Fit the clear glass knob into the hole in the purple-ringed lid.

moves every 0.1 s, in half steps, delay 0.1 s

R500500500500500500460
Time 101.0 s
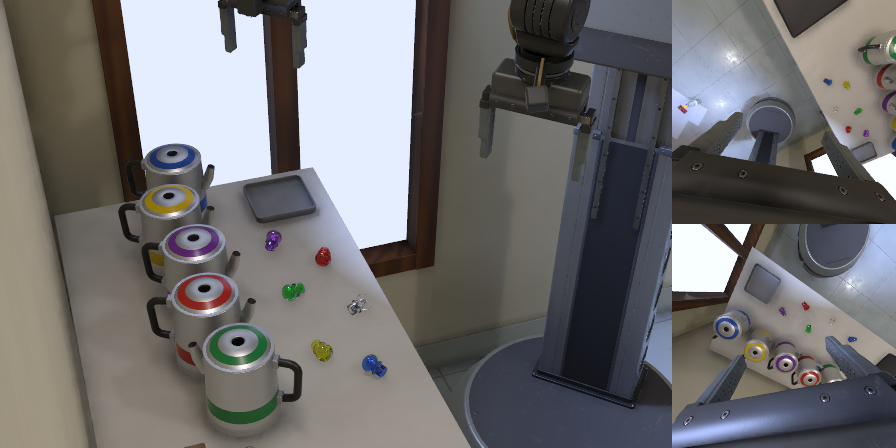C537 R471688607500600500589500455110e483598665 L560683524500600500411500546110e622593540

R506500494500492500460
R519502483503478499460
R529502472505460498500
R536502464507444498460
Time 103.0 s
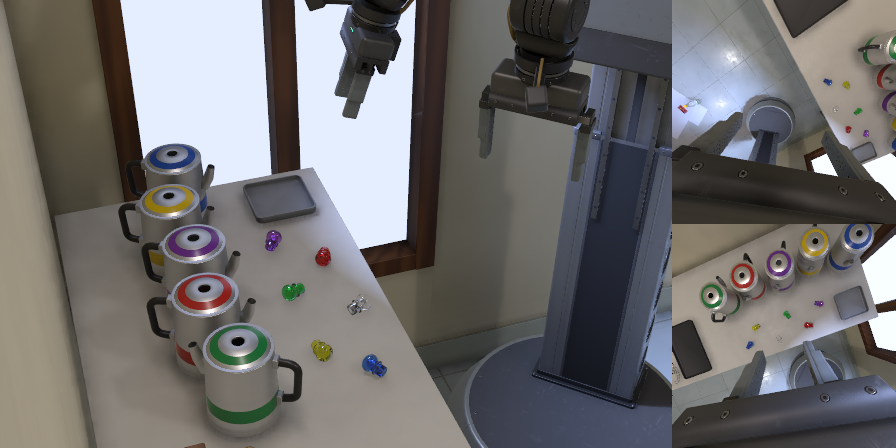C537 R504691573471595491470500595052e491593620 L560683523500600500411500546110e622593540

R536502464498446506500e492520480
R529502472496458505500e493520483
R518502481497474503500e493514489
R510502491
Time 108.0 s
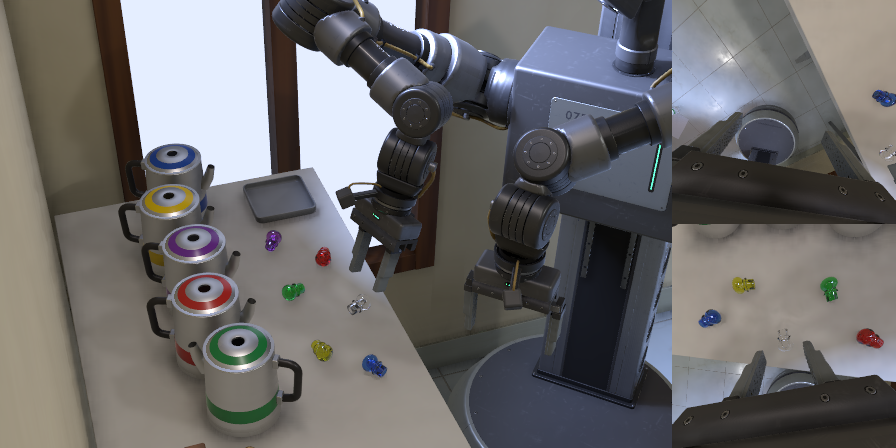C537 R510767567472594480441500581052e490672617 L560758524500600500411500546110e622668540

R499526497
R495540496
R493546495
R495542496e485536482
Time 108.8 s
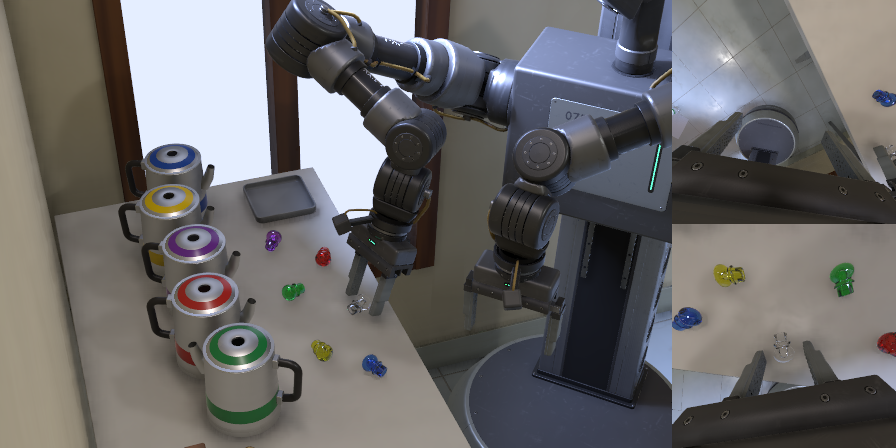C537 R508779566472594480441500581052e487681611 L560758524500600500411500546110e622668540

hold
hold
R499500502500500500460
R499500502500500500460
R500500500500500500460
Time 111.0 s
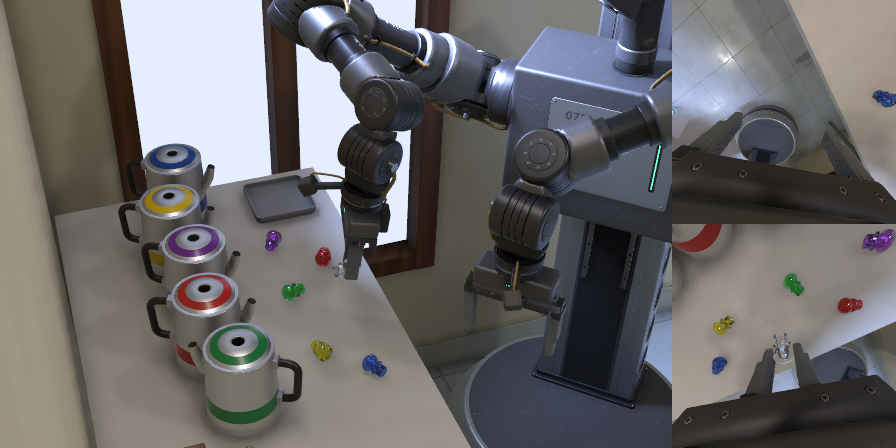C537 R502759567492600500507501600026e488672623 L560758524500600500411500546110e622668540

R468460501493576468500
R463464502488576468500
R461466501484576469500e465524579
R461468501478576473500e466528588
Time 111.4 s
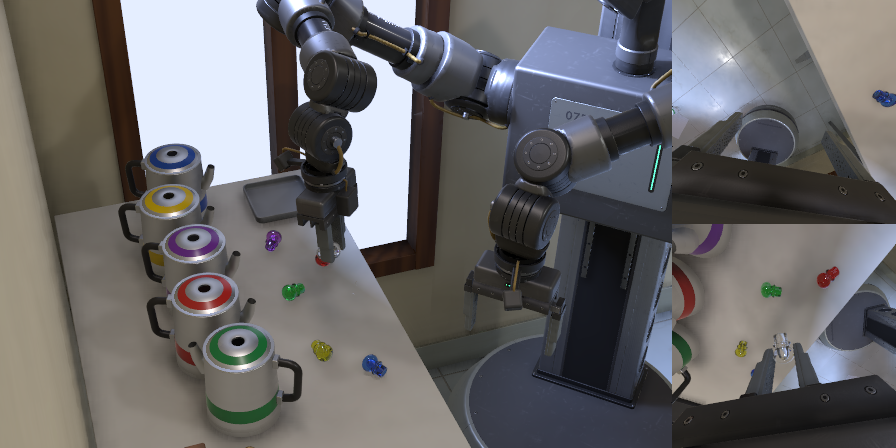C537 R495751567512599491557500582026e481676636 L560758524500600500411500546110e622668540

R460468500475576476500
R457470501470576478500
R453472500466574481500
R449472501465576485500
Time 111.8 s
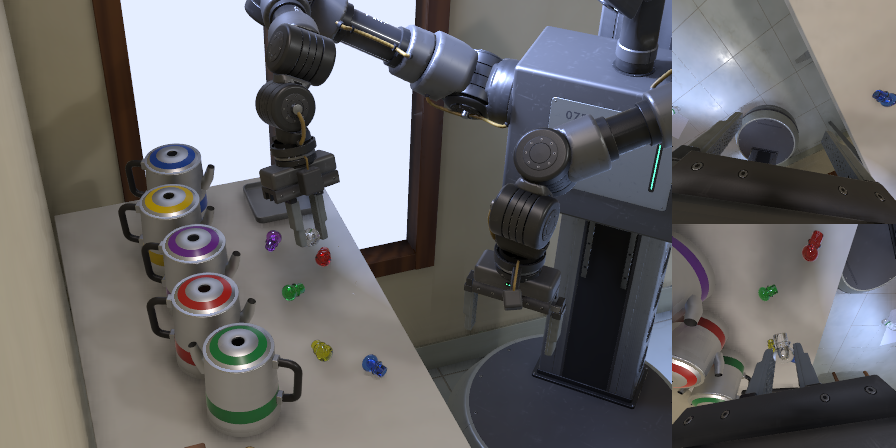C537 R487746567516593467588501547026e476681650 L560758524500600500411500546110e622668540

R449472501464574489500
R444472501462574495500
R440474502461574501500
R434476501462574505500e495540538
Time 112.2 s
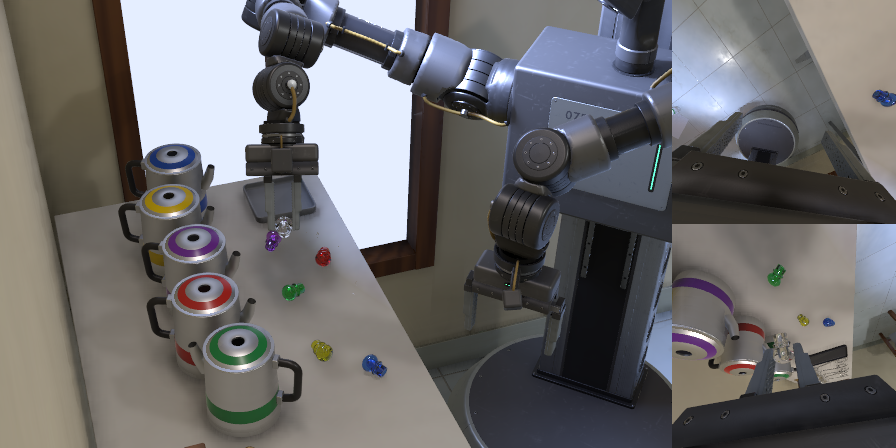C537 R475740567493578438600501490026e472695670 L560758524500600500411500546110e622668540

R427478503462574510500e495530519
R418480504463572514500
R409480505465570519500
R406488506474560520500
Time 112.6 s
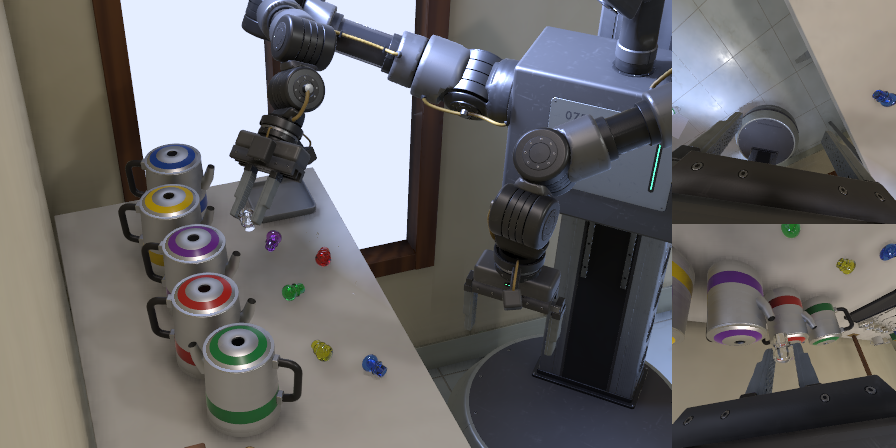C537 R458736568454559433582500443026e472699672 L560758524500600500411500546110e622668540

R409496505481546518500
R420506505489530513500
R438514505495514507500
R467510503
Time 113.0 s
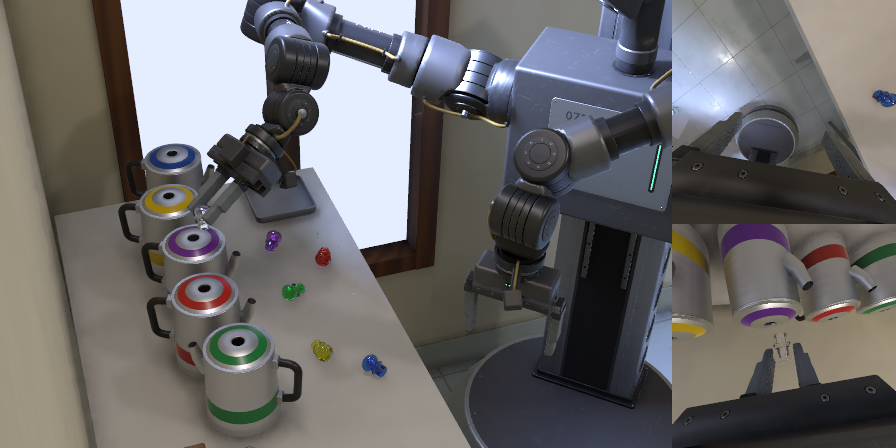C537 R442736569435548441567500426026e471699669 L560758524500600500411500546110e622668540

R489506502
hold
hold
hold
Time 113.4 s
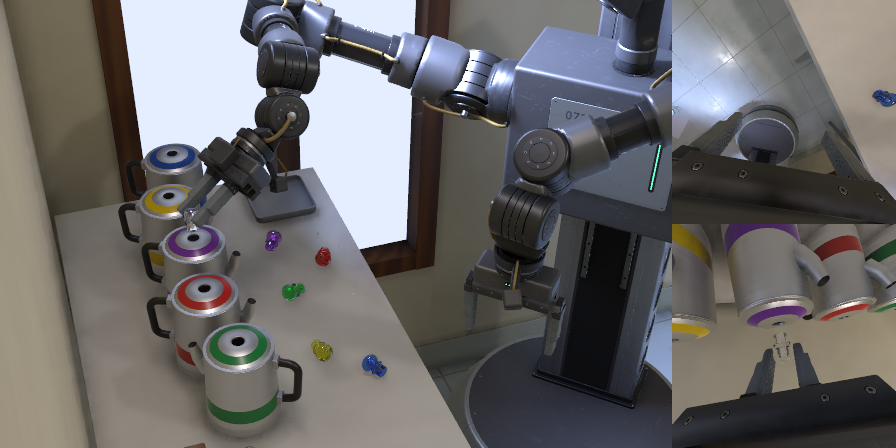C537 R441737569434547441567500426026e471700670 L560758524500600500411500546110e622668540

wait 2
R501504498
R499508497
R499512497
R499510497
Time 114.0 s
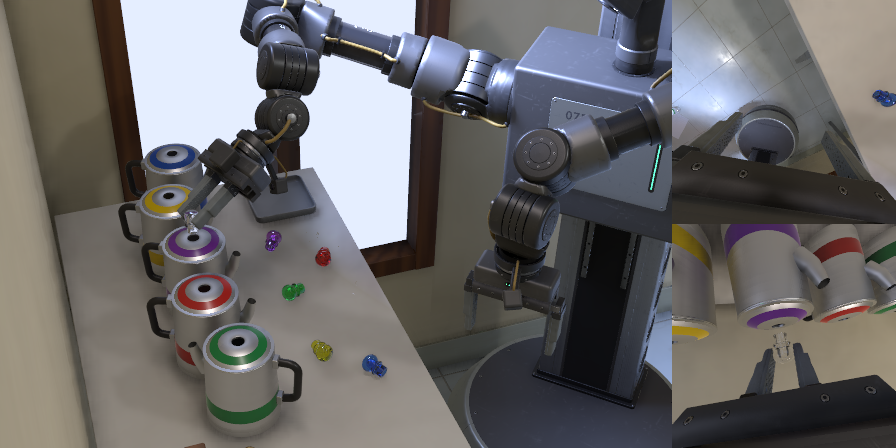C537 R441738569435548441567500426026e471701670 L560758524500600500411500546110e622668540

R500512500
R502512501
R502512501
R500512500
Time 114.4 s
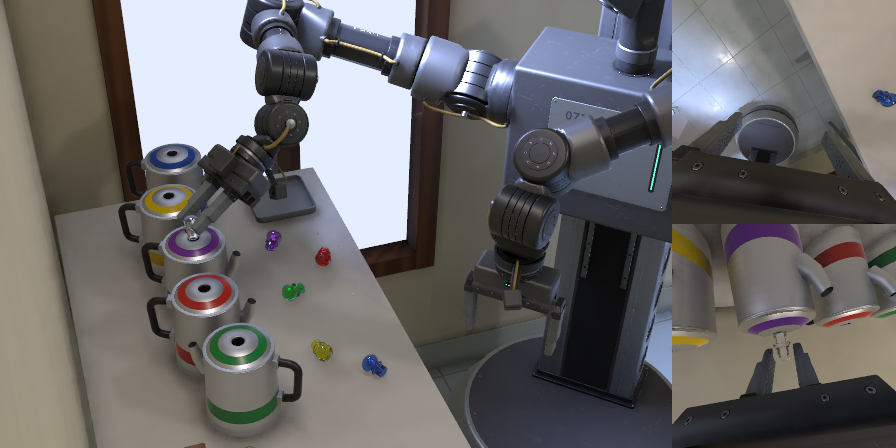C537 R441741569434548441567500426026e470702670 L560758524500600500411500546110e622668540

R500512500
R500512500
R502512501
R502512501
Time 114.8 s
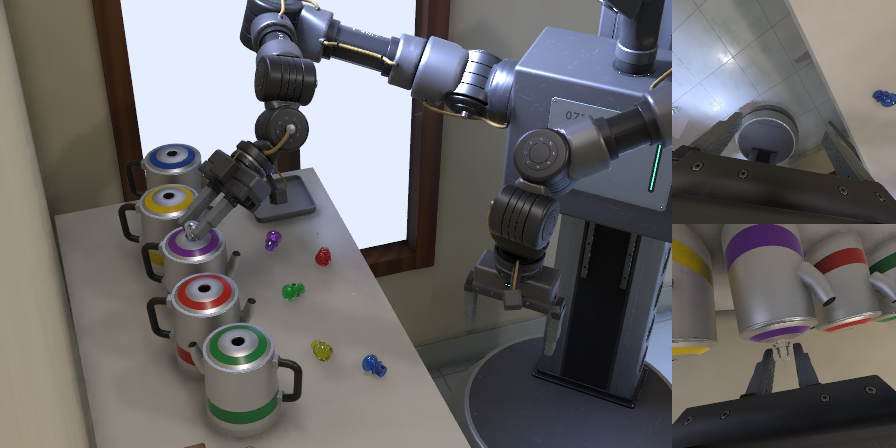C537 R441743569435548441567500426026e470703670 L560758524500600500411500546110e622668540

hold
R500508500
hold
hold
R500506500503500499526
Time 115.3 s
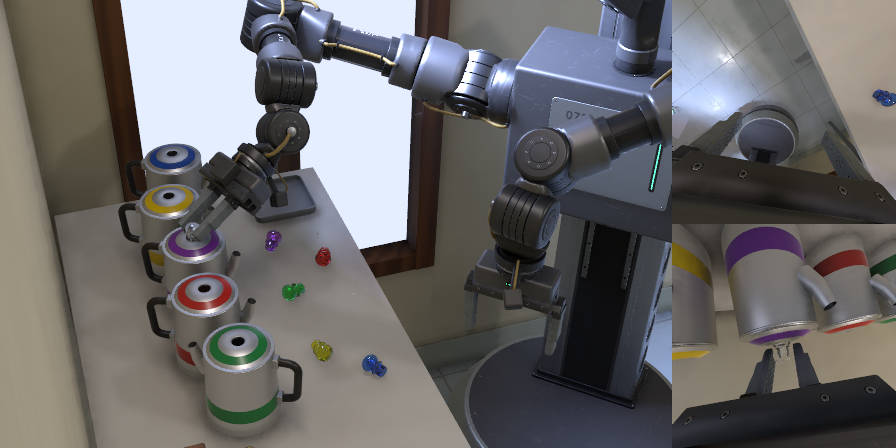C537 R441743569434547441567500426026e470703670 L560758524500600500411500546110e622668540

hold
R500504500
R500498500
hold
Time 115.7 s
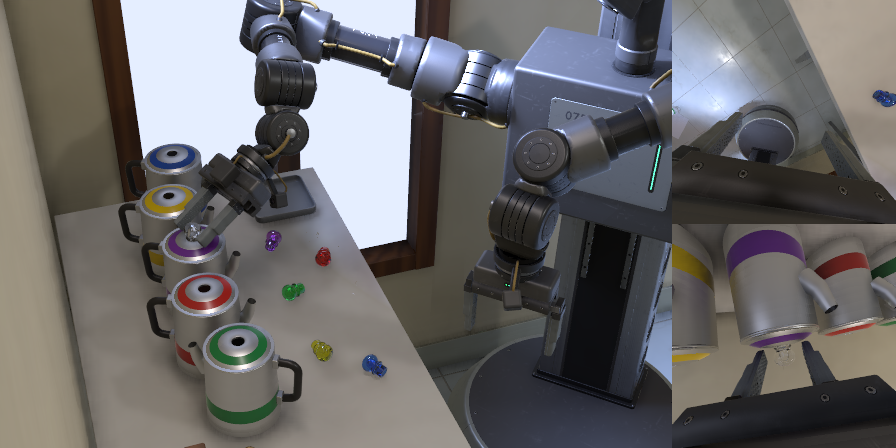C537 R441744569434548442567501426052e470703670 L560758524500600500411500546110e622668540

R502494501
R505488504
R510476508
R520458516
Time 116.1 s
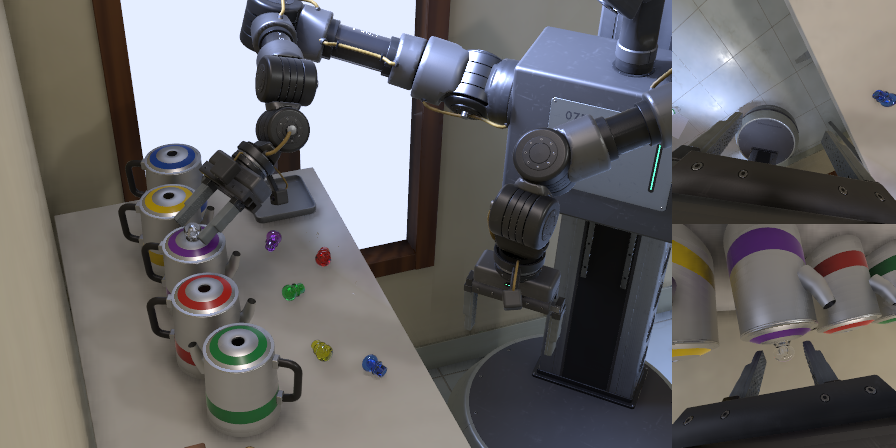C537 R441743570435548441567501426052e470702670 L560758524500600500411500546110e622668540

R526440522e508478507
R532428529
R534424529e519452513
R533430527e522444514
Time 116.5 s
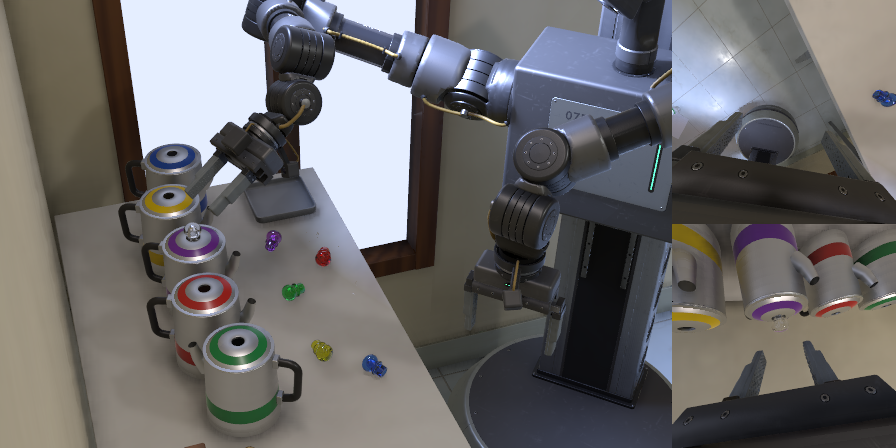C537 R447729575435548441567501426052e473696673 L560758524500600500411500546110e622668540

R525442524500502500500e522450514
R514466514e514470509
Re506486500
hold
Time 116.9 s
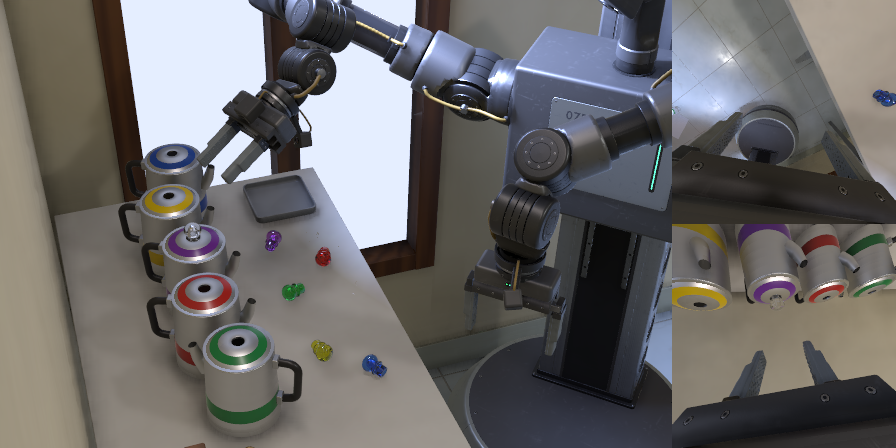C537 R451721578434547442567501425052e476689675 L560758524500600500411500546110e622668540

hold
hold
hold
hold
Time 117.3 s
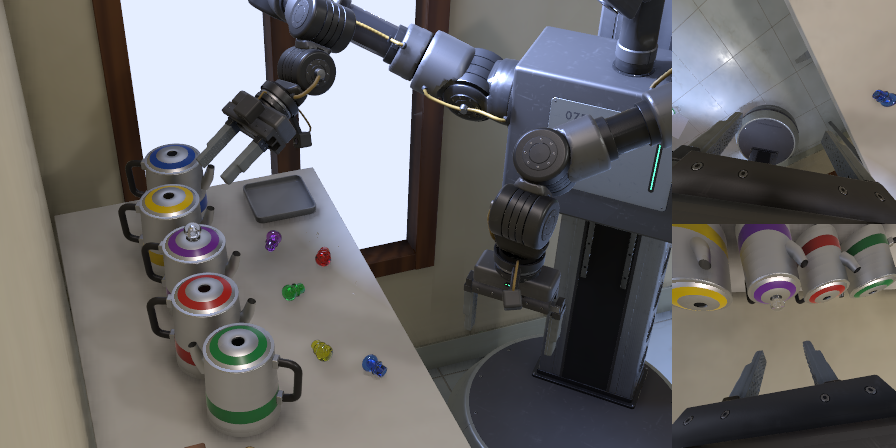C537 R451721578434548442566501425052e476689675 L560758524500600500411500546110e622668540

hold
hold
hold
hold
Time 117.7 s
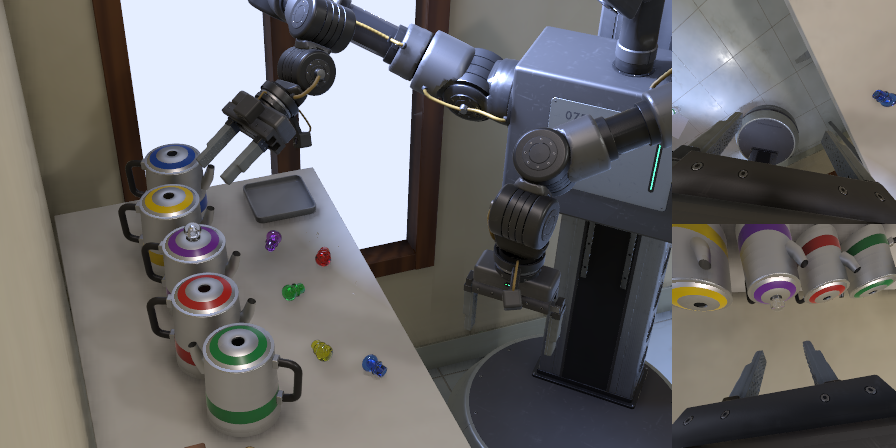C537 R451721578434548442566501425052e476689675 L560758524500600500411500546110e622668540

hold
hold
hold
hold
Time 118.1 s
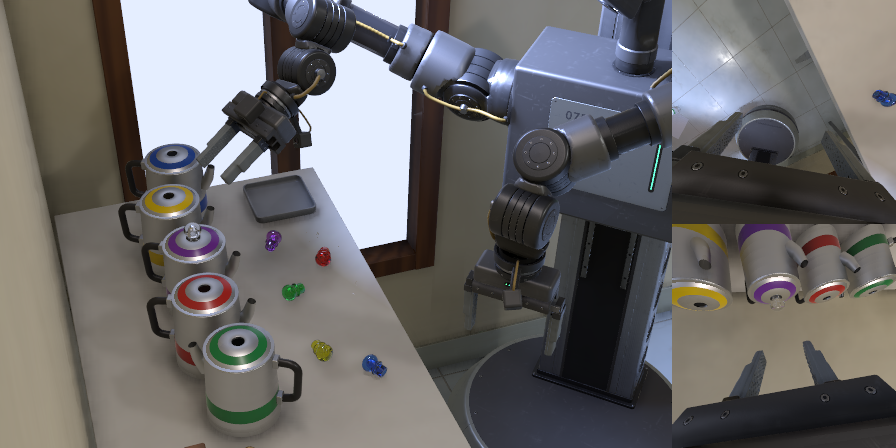C537 R451721578434548442566501425052e476689675 L560758524500600500411500546110e622668540

done
